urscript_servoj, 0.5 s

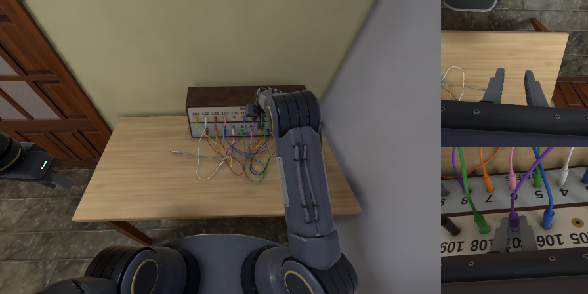R joints -24 60 -37 68 18 32 -9, 701 -166 166, 47 1 -88, -3 100 0, 13. L joints -6 -27 -18 109 -26 86 -16, 235 388 383, 10 -1 -99, 4 100 0, 29. Torso joints 586. Base. Head 0 52. Camera 43 1 773, 62 0 -79, 0 -100 0
servoj([-0.4126, 1.0420, -0.6468, 1.1819, 0.3159, 0.5625, -0.1655]) # right
rq_move(225) # right
servoj([-0.0977, -0.4643, -0.3181, 1.9097, -0.4531, 1.5000, -0.2714]) # left
rq_move(188) # left
set_torso([0.586])
set_base([0.000, 0.000, 0.0000])
set_head([0.0010, 0.9092])

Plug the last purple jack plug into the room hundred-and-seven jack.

servoj([-0.4154, 1.0286, -0.6392, 1.2124, 0.3188, 0.5076, -0.1757]) # right
rq_move(255) # right
servoj([-0.0978, -0.4635, -0.3182, 1.9095, -0.4530, 1.4998, -0.2713]) # left
set_base([0.000, 0.000, 0.0007])
